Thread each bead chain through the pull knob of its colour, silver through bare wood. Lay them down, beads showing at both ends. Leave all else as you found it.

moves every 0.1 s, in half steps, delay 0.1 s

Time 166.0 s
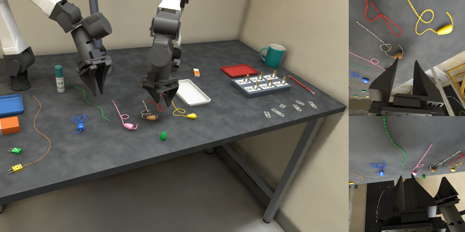C535 R453640455535580452574508566022 L508634448487592463590495457040

L526508398448470537500
L517514431465478525500
L510512457478486516500
L504510478489494509500
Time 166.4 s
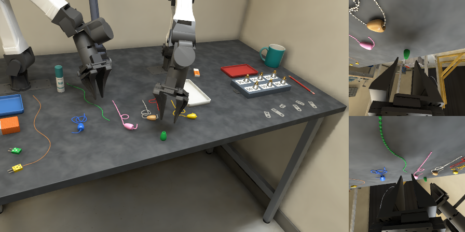C535 R453642456534580451575508566022 L512635434479576439596503472040

hold
hold
hold
hold
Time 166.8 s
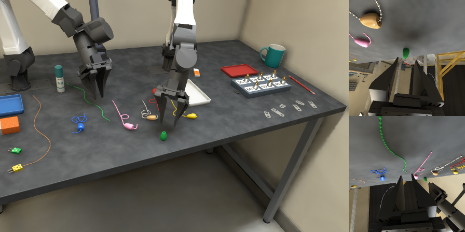C535 R453642456534580451575508566022 L512636433479575437596504472040

hold
hold
hold
hold
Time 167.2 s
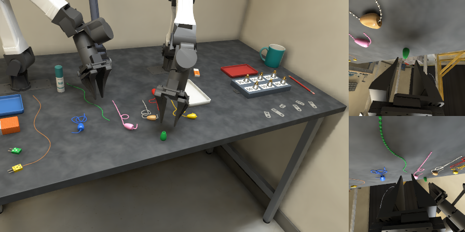C535 R453642456534580451575508566022 L512636433479575437596504472040

hold
L493516491
L490532483498500502496
L488542475496500502500
L489544473494500501500
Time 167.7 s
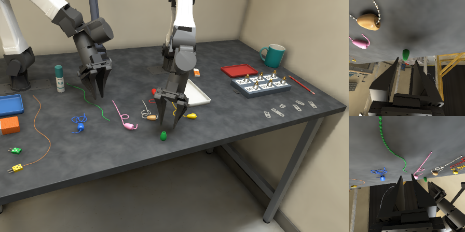C535 R453642456534580451575508566022 L511640430478574437596504472036

L492536477
L496526483
L497516492
hold
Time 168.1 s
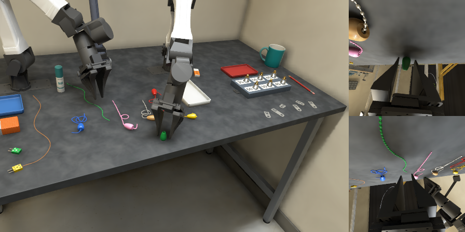C535 R453642456534580451575508566022 L510645427478573435596504472036

hold
L500504496498500502482
hold
hold
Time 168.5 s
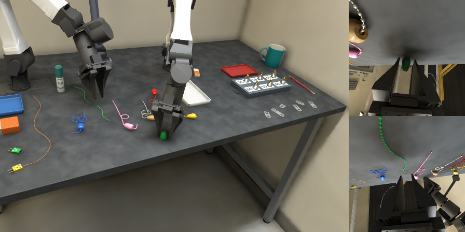C535 R453642456534580451575508566022 L510645427478573435596504472019

L498504500500500500497
L498504500
hold
L498504500502498500496
L498504500502498500509
L500504500
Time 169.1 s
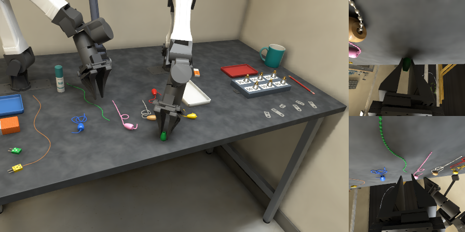C535 R453642456534580451575508566022 L509645427478572435596504472019

hold
hold
L502488502
L509472509504502498500
L533466529517508490500
